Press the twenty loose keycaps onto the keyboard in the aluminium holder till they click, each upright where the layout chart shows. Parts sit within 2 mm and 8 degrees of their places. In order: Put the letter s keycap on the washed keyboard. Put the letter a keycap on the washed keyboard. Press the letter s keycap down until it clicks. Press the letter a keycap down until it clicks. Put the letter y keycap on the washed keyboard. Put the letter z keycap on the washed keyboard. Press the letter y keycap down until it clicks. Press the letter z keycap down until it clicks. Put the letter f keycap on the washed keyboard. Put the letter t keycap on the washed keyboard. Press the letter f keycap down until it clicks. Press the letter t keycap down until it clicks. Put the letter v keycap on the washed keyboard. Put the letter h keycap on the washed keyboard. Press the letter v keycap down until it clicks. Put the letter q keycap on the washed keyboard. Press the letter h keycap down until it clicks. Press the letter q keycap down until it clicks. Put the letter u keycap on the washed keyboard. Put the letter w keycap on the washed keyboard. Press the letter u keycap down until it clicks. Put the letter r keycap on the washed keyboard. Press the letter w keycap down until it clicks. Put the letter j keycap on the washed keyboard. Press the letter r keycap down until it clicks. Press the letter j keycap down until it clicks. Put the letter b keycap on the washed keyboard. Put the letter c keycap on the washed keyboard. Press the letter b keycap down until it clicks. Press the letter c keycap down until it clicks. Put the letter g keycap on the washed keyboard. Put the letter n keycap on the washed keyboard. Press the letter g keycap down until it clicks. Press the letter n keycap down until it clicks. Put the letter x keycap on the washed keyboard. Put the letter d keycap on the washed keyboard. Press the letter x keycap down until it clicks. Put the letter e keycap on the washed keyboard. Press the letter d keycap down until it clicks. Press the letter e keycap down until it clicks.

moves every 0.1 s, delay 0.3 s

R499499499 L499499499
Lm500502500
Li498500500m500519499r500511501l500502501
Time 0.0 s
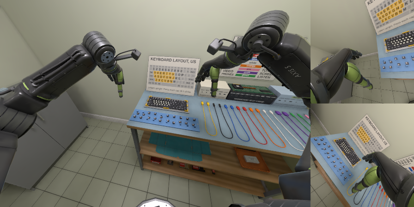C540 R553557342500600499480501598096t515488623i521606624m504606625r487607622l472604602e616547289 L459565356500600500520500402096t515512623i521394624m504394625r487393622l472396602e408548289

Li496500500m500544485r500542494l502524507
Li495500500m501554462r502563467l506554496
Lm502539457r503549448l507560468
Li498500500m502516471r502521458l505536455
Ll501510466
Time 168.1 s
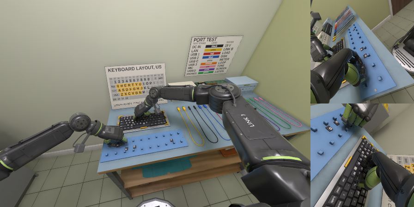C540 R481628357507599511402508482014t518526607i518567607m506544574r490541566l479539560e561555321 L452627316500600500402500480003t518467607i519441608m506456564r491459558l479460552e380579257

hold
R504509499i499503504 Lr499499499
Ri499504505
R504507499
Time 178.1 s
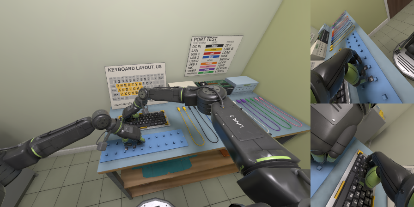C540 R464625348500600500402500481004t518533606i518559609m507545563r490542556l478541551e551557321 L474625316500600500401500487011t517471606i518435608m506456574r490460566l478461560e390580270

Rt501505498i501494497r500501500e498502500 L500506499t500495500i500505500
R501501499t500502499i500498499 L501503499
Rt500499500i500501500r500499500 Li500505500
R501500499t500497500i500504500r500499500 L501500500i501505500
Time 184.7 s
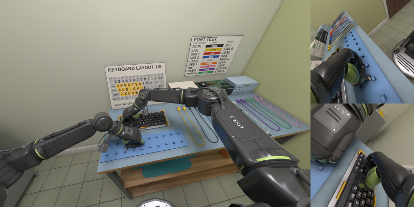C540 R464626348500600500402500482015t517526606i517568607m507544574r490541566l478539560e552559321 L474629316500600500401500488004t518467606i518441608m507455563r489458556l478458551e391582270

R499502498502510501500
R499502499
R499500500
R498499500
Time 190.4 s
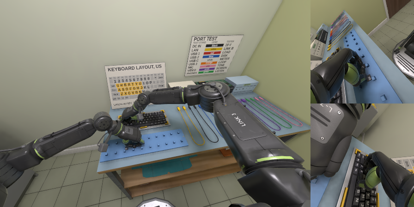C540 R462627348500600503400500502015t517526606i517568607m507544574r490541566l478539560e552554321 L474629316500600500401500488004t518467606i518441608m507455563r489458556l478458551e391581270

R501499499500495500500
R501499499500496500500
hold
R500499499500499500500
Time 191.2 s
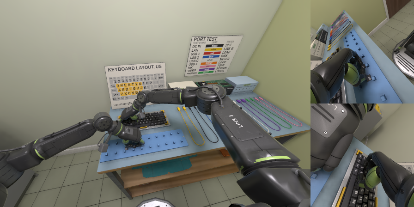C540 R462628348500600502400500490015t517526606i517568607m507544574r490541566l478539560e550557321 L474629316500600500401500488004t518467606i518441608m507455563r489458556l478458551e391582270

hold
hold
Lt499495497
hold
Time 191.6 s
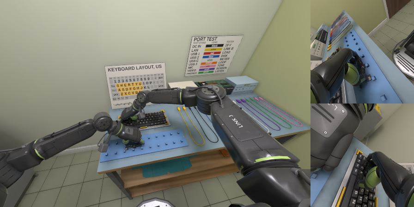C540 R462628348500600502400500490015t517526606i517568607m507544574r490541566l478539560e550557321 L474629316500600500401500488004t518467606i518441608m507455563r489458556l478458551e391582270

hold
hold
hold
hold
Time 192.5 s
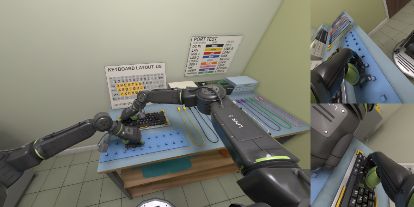C540 R462628348500600502401500488015t517526606i517568607m507544574r490541566l478539560e550557321 L474629316500600500401500488004t517467606i518441608m507455563r489458556l478458551e391582270

hold
hold
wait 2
R502499500502506500500
R504499501503511500500
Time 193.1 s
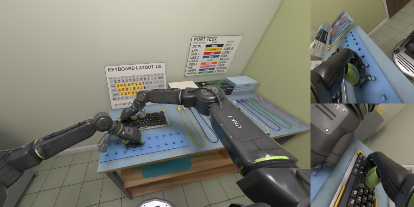C540 R461628348500600502401500486014t517526606i517567607m507544574r490541566l478539560e550558321 L474629316500600500401500488004t517467606i518441608m507455563r489458556l478458551e391582270

R504499500502510501500
R503500499501506501500
hold
R500501500
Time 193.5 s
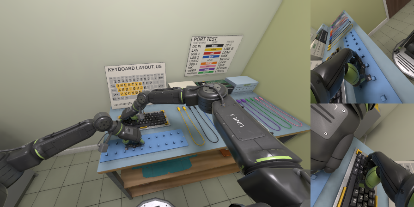C540 R462628348500600505400500496014t517526606i517567607m507544574r490541566l478539560e551555321 L474629316500600500401500488004t517467606i518441608m507455563r489458556l478458551e391582270

Ri499501501
R499500499500498500500
R499500498500496500500
R498500498500495500500
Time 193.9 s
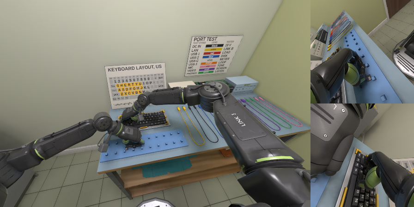C540 R462628348500600505400500500014t517526606i518566607m507544574r490541566l478539560e552554321 L474629316500600500401500488004t517467606i518441608m507455563r489458556l478458551e391582270

R499500498500495500500
R500500498500495499500i499502501
hold
R500501498500499500500i499502501
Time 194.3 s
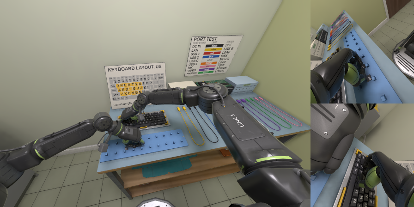C540 R462628348499600505400500494014t517526606i517566607m507544574r490541566l478539560e551556321 L473629316500600500401500488004t517467606i518441608m507455563r489458556l478458551e391582270

Ri499503502
hold
hold
hold
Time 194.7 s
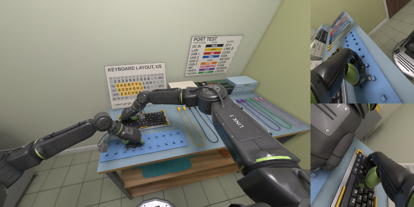C540 R462628348499600505400500491014t517526606i517567607m507544574r490541566l478539560e551557321 L474629316500600500401500488004t517467606i518441608m507455563r489458556l478458551e391582270

hold
hold
R501500499t501501500
R503500499500501500500
R503499499i499503502
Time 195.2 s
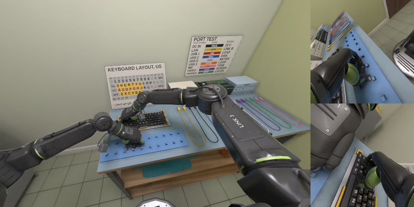C540 R462628348499600505400500491014t517526606i517567607m507544574r490541566l478539560e551557321 L473629316500600500401500488004t517467606i518441608m507455563r489458556l478458551e391582270

R503498499500501499500
R503497499499501499500t499500500
R503496499498499500500
R504496499497494500500i500499500
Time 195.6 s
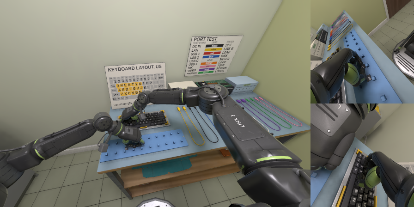C540 R462627348499600505400499491014t518527606i517569608m507544574r490541566l478539560e552556321 L474629316500600500401500488004t517467606i518441608m507455563r489458556l478458551e391582270

R504497498496490499500i500498498
R502497498
R501498498499498500500
R501498499500499500500i500499500
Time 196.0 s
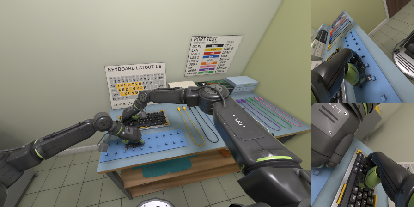C540 R464626348500600503401500488015t517527606i517570609m507544574r490541566l478539560e553557321 L474629316500600500401500488004t517467606i518441608m507455563r489458556l478458551e391582270

R501499499
hold
hold
hold
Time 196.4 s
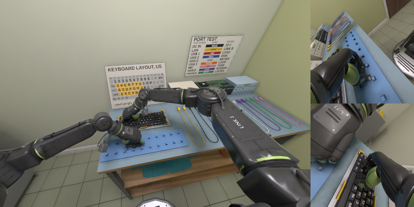C540 R464626348500600500402500482014t517527606i517568608m507544574r490541566l478539560e552559321 L474629316500600500401500488004t517467606i518441608m507455563r489458556l478458551e391582270

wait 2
R512497502506500496500e505487501 L501499500
R521497504511500493500e510479501 L501497500
R516500503e507486500 L501494500
R506505501502500499500e501500500 L501491500
R501507500 L501489500
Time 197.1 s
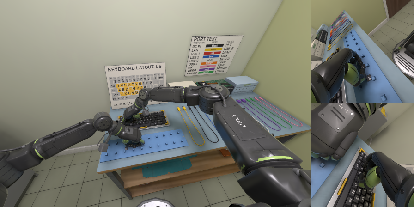C540 R468626349504600506402506482014t517527606i517568608m507544574r490541566l478539560e553557321 L474629316500600500401500488004t517467606i518441608m507455563r489458556l478458551e391582270

R500507499 L500489500
R502508499 L500491500
R503510499 L501494500
Ri499503503 L501497500
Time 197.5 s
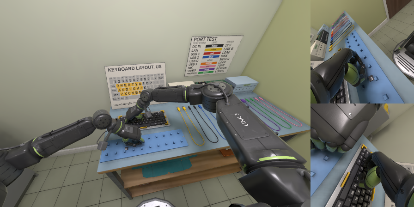C540 R470628350506599510402508482013t517527606i517566607m507544574r490541566l478539560e555554321 L474625316500600500401500488004t517467606i518441608m507455563r489458556l478458551e391580270

hold
Ri499504504
hold
R503506499i499505505 L496499500
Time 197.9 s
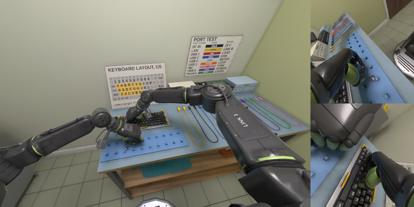C540 R470628350505599510402507482013t517527606i518565605m507544574r490541566l478539560e555555321 L474624317500600500401500488004t517467606i518441608m507455563r489458556l478458551e391579271

R502497498 L476498502
R504488497i499504504 L454496505
R518486492500499499500t501503499i500498499m500500499r500500499l501500499 L442495511500499500500
R535488485499499500500t501506498i501493496m500500497r500500497l501500497e537486496 L442495516500498500500
R540491474498498501500t501507498i501492496e544489493 L454496521500498500500
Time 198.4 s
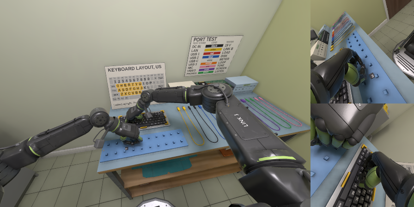C540 R470628350506599510402507482014t517527606i517568608m507544574r490541566l478539560e555555321 L469623317500600500401500489004t517467606i518441608m507455563r489458556l478458551e388579269

R532494464496497502500t500499501i500499500m500500501r500500501l500500501e538492492 L468497525500498501500
R512497456496497503500i500502502e520495495 L484498529500498501500
R491500452496497502500e502495499 L496500531
R473504452496497501500r500500501e481494504 L511501534500498501500
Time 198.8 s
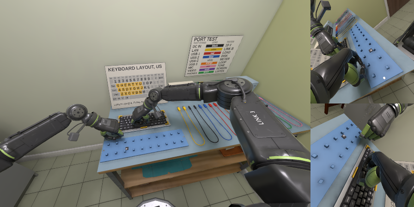C540 R482623343506599509402507480006t518532605i518563606m507544572r490540563l479539557e569549319 L445621324501600500401501486004t517467606i518441608m507455563r489458556l478458551e382576260

R462504457497498502500e468494506 L524502536500498501500
R462505465497499502500e463499506 L534503534500498500500
R467504474498499501500e466500504 L540502531
R478503484e475501502 L540502525501499501500
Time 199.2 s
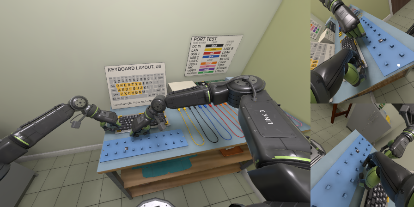C540 R480623323502600503403503476011t517529606i518565608m507544574r490540566l479539559e571546318 L442622338500600500401500483004t517467606i518441608m507455563r489458556l478458551e388576269

R488502492e487503501 L535503517501499501500
R495500497500500501500e495503501 L524501510t501495497
R499499498e499501500 L514500504
L507500501
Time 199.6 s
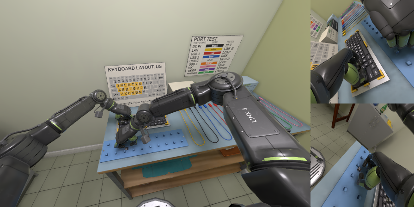C540 R466625311501600500403501474011t517529606i518565608m507544574r490540566l479539559e557545320 L458623352500600499402500482004t517467606i518441608m507455563r489458556l478458551e404576283

hold
hold
hold
hold
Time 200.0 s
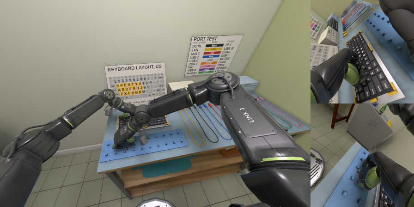C540 R464625310500600500403500474011t517529606i518565608m507544574r490540566l479539559e555545320 L465624355500600500402500481004t517467606i518441608m507455563r489458556l478458551e409576286

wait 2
R501505500500501500500 L500501499500499500500
R502510501500502500500 L499504499
R502510501500502500500 L500504499
R501506500t500505500i500495500 L500502499t501496498i501506497
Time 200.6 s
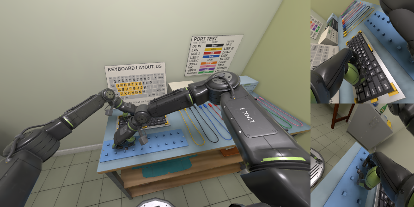C540 R464625311500600500403500474011t517529606i518565608m507544574r490540566l479539559e555545320 L465624355500600500402500481004t517467606i518441608m507455563r489458556l478458551e409576286

R500503499 L501501498t500499499i500502499
R500501499i500495500 L500501499t500501500i500499500
Rt500502500i500495500 L500500499t500503500i500497500
Rt500499500i500499500 Lt499506500i499494500
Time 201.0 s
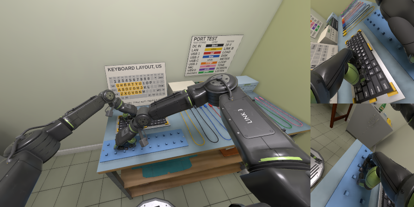C540 R465629311500600500403500476009t517530606i518564608m507544574r490540566l479539559e555547320 L465625355500600500402500480004t518467606i518441608m507455563r489458556l478458551e409577286

Rt500499499i500498499 L501497499t500506501i499491500m500501505r500500503l500501501
Rt501503497i501496497m500500497r500500497l500500498 L501495499t500504500i499491500m500500506r500501504l501502505
Rt501504497i501495497l501500497 L501495499t500501500i499495500m500500506r500500505l500501504
Rm500500497r500500497 Li500501500m500500506r500500504l500501502
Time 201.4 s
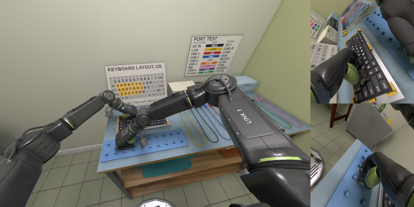C540 R464630311500600500403500476004t517532607i518559608m507544574r490540566l479539559e555547320 L465626355500600500402500480008t517470606i518438608m507455563r489458556l478458551e409577286

Rt500505498i501493497m500500497r500500497l501501498 L500498499i500502500r500500503l500500502
Rm500500497r500500497l500500498
Rm500500497r500500497l500500498 Lm500500501r500500502
Ll501500502
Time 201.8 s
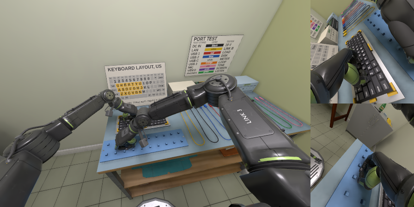C540 R464630311500600500403500476004t518533606i518559608m507544571r490540563l479539557e555547320 L465625355500600500402500480015t517474606i517431608m507456571r490458561l478460555e409577286

Rm500500497r500501497l500501498 L495498498502500503500m500500501
R501498500 L484497496506500508500r500501501
R501496500m500500497r500501498l500501498 L482499496507500509500l500500501
R500492500 L491503497503500505500r500501501e494495497
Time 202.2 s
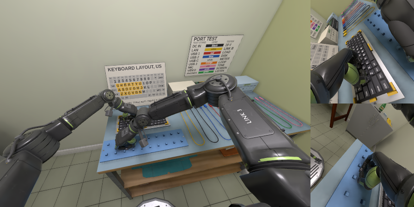C540 R464630311500600500403500476004t518533607i518559608m507544567r490540560l479540554e555547320 L465625355500600500402500480014t517473606i517432608m507456574r490458564l478460557e409577286

R501490499t500506497m500501498r499501499l500501498 L499506498l500501501
R501489500 L500507499
R501490500 L499509499i500500501
R500493499r500501499 L498511498
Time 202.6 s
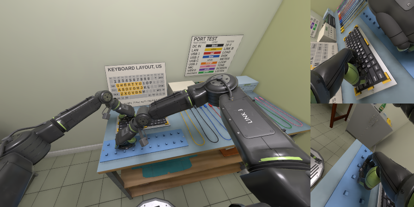C540 R465628312500600500403500476004t518533607i518559608m507544564r490541557l478541552e555546320 L459625354490599507402492480014t517473606i517432608m507456574r490459565l478460559e404575284

R500496499 L498511498
Li499498503
L497510498i499498504
Li499497505
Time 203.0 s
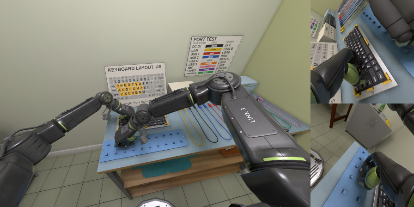C540 R464625312500600500403500476004t518533607i518559608m507545563r490542556l478542551e556545320 L459626355491599507402493480013t517473606i518434605m507456574r490460566l478461560e404576284

hold
Li499496506
hold
R499500500 Li498495506
hold
Li498494506
hold
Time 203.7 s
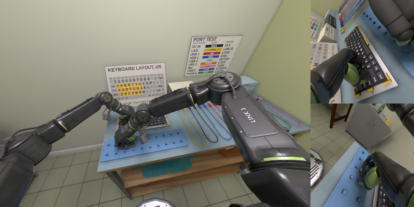C540 R464624312500600500403500476004t518533607i518559608m507545563r490543556l478542551e556545321 L459626355492599508402494480013t517473606i518434606m507456574r490460566l478461560e404576284

Li498493506
R503499502500501500500 L497510498
R515497511500508500500 L498501498
R529495522500517500500e524480495 L497492497i499498503
R534494531500525501500e523468491 L492489492500498502500t500498500i500501500
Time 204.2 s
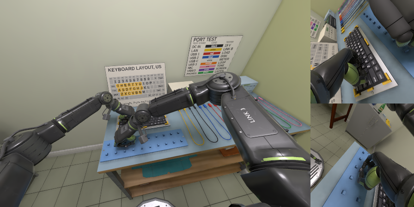C540 R464625312500600500403500477004t518533607i518559608m507545563r490543556l478542551e556545321 L459626355492599508402494480013t517473606i517434607m507456574r490460566l478461560e404576284

R533495535500530501500e518469490 L486488485500497500500i501503497
R526495533500532500500e519493495 L478487477499496498500i501503497
R517496532500532500500e521515500 L471486472499495498500
R510498534500533500500 L466486469498494498500
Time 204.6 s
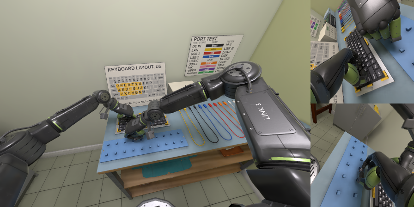C540 R476623323500600500400500506004t518533607i518559608m507545563r490543556l478542551e564536317 L456623352490599507403492478013t517473606i517432610m507456574r490460566l478461560e401574282

R503499535500536500500 L462484467498493497500
R493499534501538500500 L460482464498493496500
R483501532501538500500e467512508 L459482463498493497500
R475502529500536500500e454510508 L462483464498493497500e475488459
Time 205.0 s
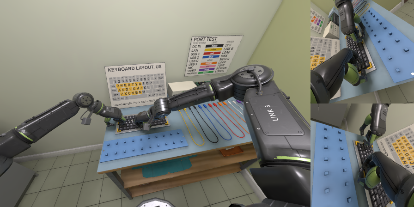C540 R483622338500600499415500553004t518533607i518559608m507545563r490543556l478542551e572538317 L443617340493600504405495470011t517472606i518434608m507456574r490460566l478461560e388572271

R471503524500532500500e448511505 L467485469498494497500
R471504517501526500500 L473487475498495498500
R473503510501519500500 L481491482498497499500
R479503505500513500500 L490493489499498499500
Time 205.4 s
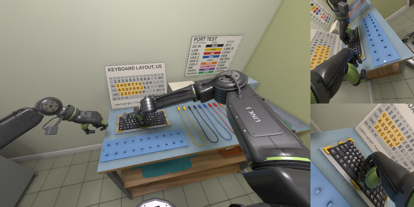C540 R475623352500600499455501589004t518533607i518559608m507545563r490543556l478542551e560544320 L426610324498600502408499460011t517472606i518434608m507456574r490460566l478461560e375568251

R487502501500507500500 L496496494
R494500499 L499498497
hold
hold
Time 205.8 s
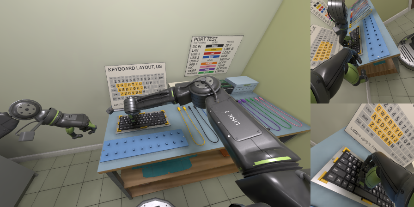C540 R465625357500600500480500598004t518533607i518559608m507545563r490543556l478542551e543548320 L419606317500600501410500456011t517472606i518434608m507456574r490460566l478461560e371565240

hold
R500500499
hold
R501499499
hold
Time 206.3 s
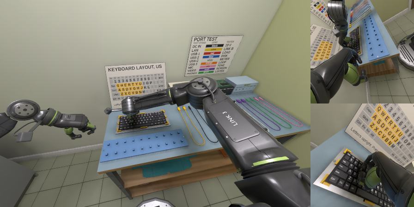C540 R464625357500600500481500598004t518533607i518559608m507545563r490543556l478542551e540549319 L418606317500600500410500456011t517472606i518434608m507456574r490460566l478461560e370565239

Rt499506496
hold
hold
hold
hold
